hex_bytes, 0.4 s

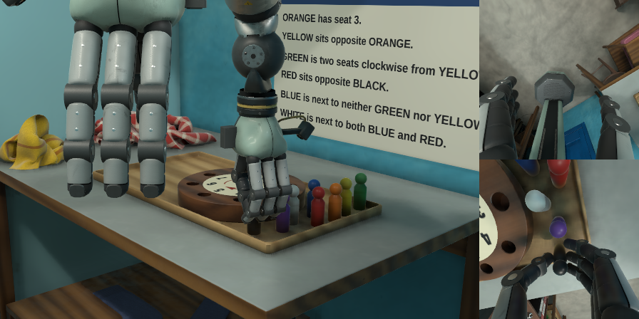R 26 307 900, -1 100 0, 49 1 -87, 19, tips 0 -18 144, 23 16 146, 0 18 147, -23 16 146. L -77 106 450, 0 100 0, 1 0 100, 126, tips 0 76 145, 23 -74 147, 0 -74 147, -23 -74 147. Camera 359, 0 25 97, 100 -1 0

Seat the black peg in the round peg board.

88F78755180380078DF8F800800800800800800800800800800800800800800800800800800000800800800800800800800800800800800800
